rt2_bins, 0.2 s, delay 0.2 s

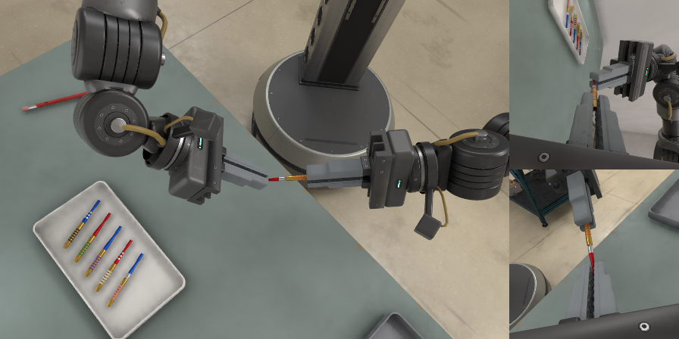R 650 -328 128, 3 86 -51, 99 3 11, 3. L 645 -249 141, 6 -97 -25, -27 -26 93, 5. Camera 875 -381 636, -42 9 -90, -4 99 11

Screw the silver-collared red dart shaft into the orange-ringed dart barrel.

0 128 128 128 129 123 126 254 128 128 128 125 149 133 208
